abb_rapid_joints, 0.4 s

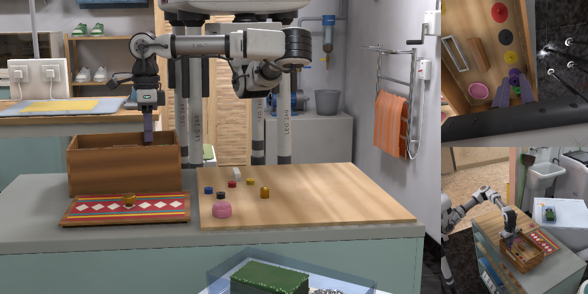R joints -5 108 82 112 70 90 -12, 496 -360 108, -1 0 -100, -99 12 1, 19. Torso joints 560. Base. Camera 1835 -526 390, -94 25 -23, 26 97 -2
MoveAbsJ [-4.6,107.8,82.4,112.4,70.4,89.8,-12.4], vmax, fine, tool0;
g_MoveTo 19.3;
Set_torso [559.6];
Set_base [0.0,0.0,0.0];

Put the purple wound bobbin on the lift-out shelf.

MoveAbsJ [-4.5,107.0,84.0,113.5,72.4,88.5,-13.1], vmax, fine, tool0;
g_MoveTo 0.4;
